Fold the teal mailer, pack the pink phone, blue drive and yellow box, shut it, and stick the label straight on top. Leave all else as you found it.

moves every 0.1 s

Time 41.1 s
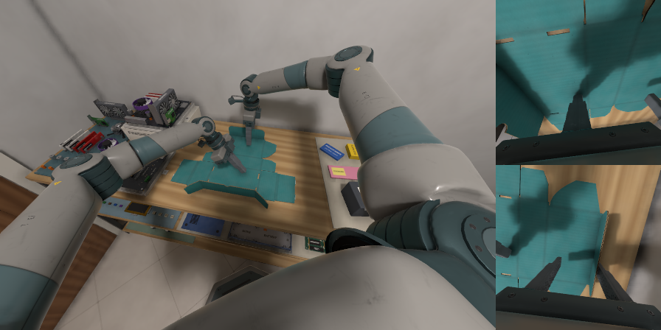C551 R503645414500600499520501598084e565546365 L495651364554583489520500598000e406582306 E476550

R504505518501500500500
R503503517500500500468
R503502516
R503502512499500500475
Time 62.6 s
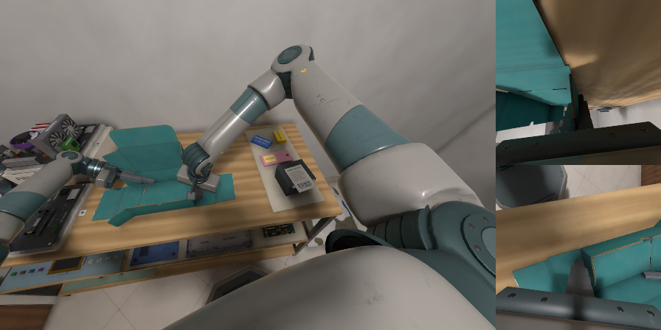C551 R449651332477597507405477520000e530545363 L399649350584553509484508598002e358592262 E476550

R465500496486498491500
R468500484489498487500
R474500477492499486500
R484500480495499490500
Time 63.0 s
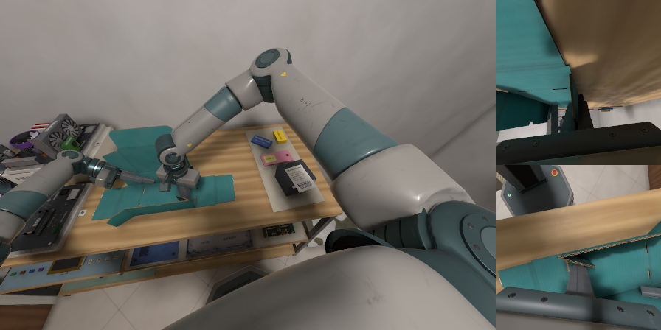C551 R438651327493600493402495520000e516546359 L400649350584553508485509598002e359592263 E476550

hold
hold
R501499500500500500500
hold
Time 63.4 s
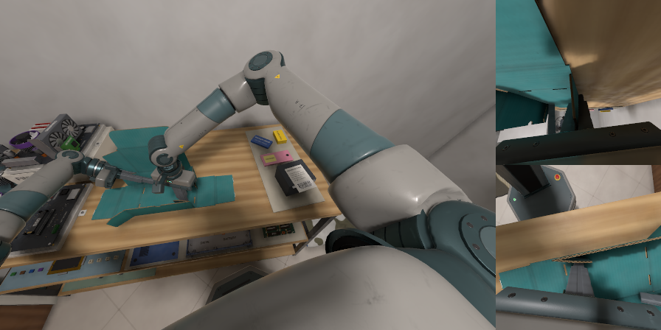C551 R437651325496600492402497520000e512547358 L399649350584554508485509598002e359592263 E476550

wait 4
R501500500
R501501500
hold
hold
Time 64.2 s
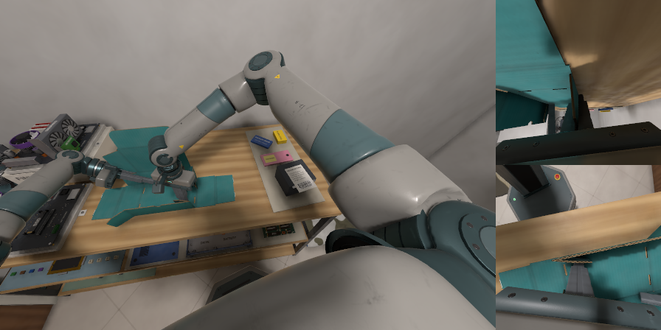C551 R437651325496600492402497520000e512547358 L400649350584554508485509599002e359592263 E476550

hold
R507499508502500504500
R514499516504500509500
R523498519507501513500e540490513
